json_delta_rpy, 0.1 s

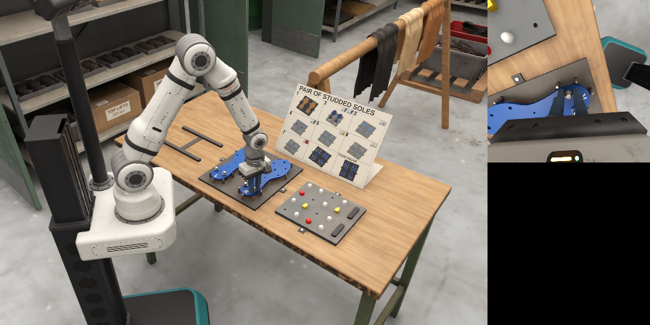R 467 94 35, 1 0 -100, -91 -40 -1, 17. Base. Camera 228 -1059 1022, 14 79 -59, 99 -17 0

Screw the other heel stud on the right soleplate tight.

{"arm": {"rotation": {"roll": 0.2, "pitch": 0.1, "yaw": -12.5}, "grip": 0.00}}
